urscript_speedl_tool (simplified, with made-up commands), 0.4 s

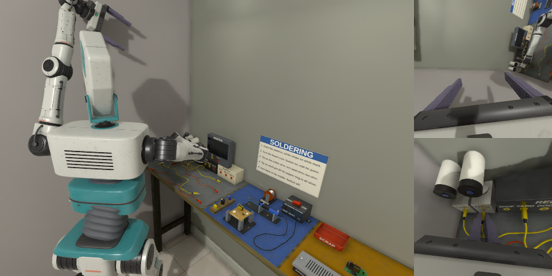R -134 668 1452, 20 74 64, 61 42 -67, 10. L -420 -101 1192, 67 45 60, -12 85 -51, 128. Base. Camera 1516, 1 34 94, 100 -4 0

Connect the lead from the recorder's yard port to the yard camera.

right: speedl(in_tool([0.050, -0.001, 0.035, 0.00, 0.00, 0.00]), a=5)
right: rq_move(255)
left: speedl(in_tool([0.000, 0.000, 0.000, 0.00, 0.00, 0.00]), a=5)
left: rq_move(0)
set_base([-0.001, 0.000, 0.001])
